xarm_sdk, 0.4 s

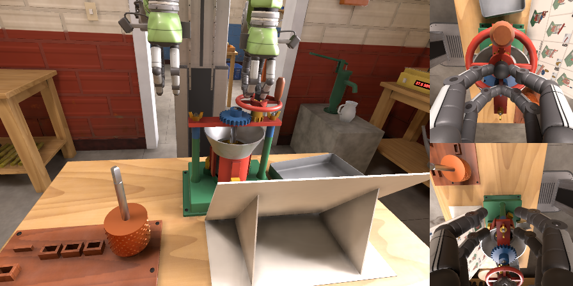R 530 -124 342, 0 0 -100, -100 0 0, 39, tips 18 -28 146, 18 28 146, -18 28 146, -18 -28 146. L 525 88 325, 0 0 -100, 100 0 0, 16, tips 19 15 145, 18 -17 145, -18 -4 144, -18 4 144. Base. Camera 1051 -90 490, -85 14 -50, 13 99 5
right.set_servo_cartesian([529.8, -124.4, 342.5, -179.9, 0.0, -89.7])
right.set_gripper_position(265)
right.move_thumb(18.4, -27.8, 146.4)
right.move_index(18.4, 27.5, 146.4)
right.move_middle(-18.4, 27.5, 146.4)
right.move_ring(-18.4, -27.5, 146.4)
left.set_servo_cartesian([525.1, 87.7, 325.0, 179.9, 0.2, 90.0])
left.set_gripper_position(107)
left.move_thumb(18.6, 15.3, 145.4)
left.move_index(18.4, -16.6, 144.9)
left.move_middle(-18.4, -4.2, 144.5)
left.move_ring(-18.4, 4.2, 144.5)
base.move(0.0, 0.0, 0.0)

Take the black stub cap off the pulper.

right.set_servo_cartesian([529.3, -124.6, 342.7, -179.8, 0.0, -89.7])
right.set_gripper_position(267)
right.move_thumb(18.4, -27.4, 146.0)
right.move_index(18.4, 28.4, 146.1)
right.move_middle(-18.4, 28.4, 146.1)
right.move_ring(-18.4, -28.4, 146.1)
left.set_servo_cartesian([524.5, 87.6, 333.7, 179.9, 0.0, 90.4])
left.set_gripper_position(6)
left.move_thumb(18.5, -26.8, 114.1)
left.move_index(18.4, 37.5, 98.1)
left.move_middle(-18.4, 44.8, 92.5)
left.move_ring(-18.4, -44.9, 91.5)
base.move(-0.2, 0.0, 0.0)
